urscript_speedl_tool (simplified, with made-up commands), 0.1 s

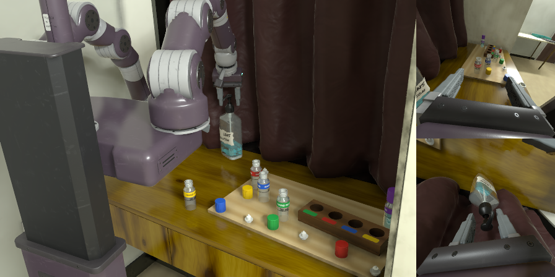R 39 559 1505, 4 96 28, -99 0 14, 48. L -76 604 1348, 78 25 -57, -59 0 -81, 94. Base. Camera 770, -3 42 91, 100 6 0

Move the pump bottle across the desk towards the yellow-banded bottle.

right: speedl(in_tool([-0.001, 0.000, 0.071, 0.00, 0.00, 0.00]), a=5)
right: rq_move(131)
left: speedl(in_tool([0.000, 0.000, 0.000, 0.00, 0.00, 0.00]), a=5)
left: rq_move(0)
set_base([0.000, 0.000, 0.00])
